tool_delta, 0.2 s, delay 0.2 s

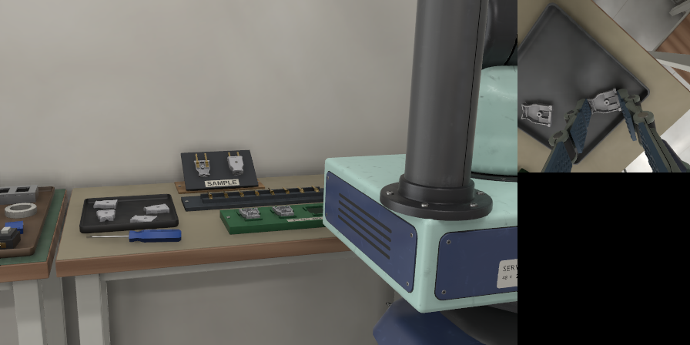R 374 299 1046, 1 100 0, 93 -1 -36, 41. Base. Camera 1179, 0 25 97, 100 -1 0

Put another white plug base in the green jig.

R500500496500500500490
